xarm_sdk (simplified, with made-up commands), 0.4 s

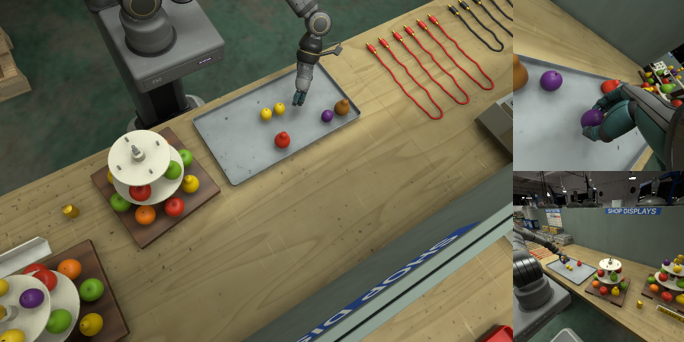R 413 311 57, 0 0 -100, 67 -74 0, 30, tips 13 17 105, 18 59 106, 3 59 105. Base. Camera 833 -153 909, -30 24 -92, 51 86 6
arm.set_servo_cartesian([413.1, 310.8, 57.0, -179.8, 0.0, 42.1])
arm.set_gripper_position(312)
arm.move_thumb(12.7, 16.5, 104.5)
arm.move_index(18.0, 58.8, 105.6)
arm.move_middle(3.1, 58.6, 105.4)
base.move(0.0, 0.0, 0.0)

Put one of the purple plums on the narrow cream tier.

arm.set_servo_cartesian([434.2, 209.3, 123.9, -179.9, -0.1, 45.3])
arm.set_gripper_position(154)
arm.move_thumb(13.1, 28.0, 102.3)
arm.move_index(17.1, 53.9, 103.9)
arm.move_middle(4.0, 54.1, 103.5)
